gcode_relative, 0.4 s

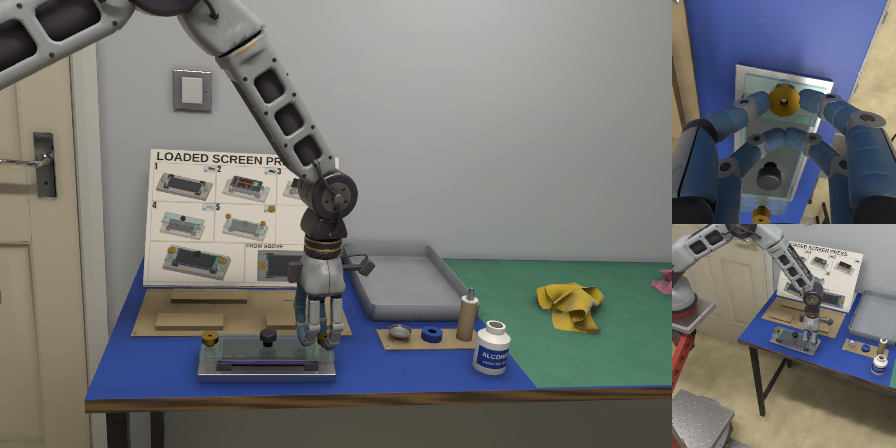R 382 -588 57, 0 0 -100, -98 -18 0, 21, tips 17 -18 147, 18 19 147, -18 6 143, -18 -5 143. Base. Camera -488 -453 540, 94 -17 -31, -15 -99 8

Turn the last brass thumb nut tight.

G91 G1 X-1.4 Y-0.2 Z0.4 A0.0 B0.0 C3.5 S24.5
M100 (thumb) -0.7 -6.7 1.0
M100 (index) 0.0 8.6 1.4
M100 (middle) 0.0 6.8 1.8
M100 (ring) 0.0 -6.5 1.6
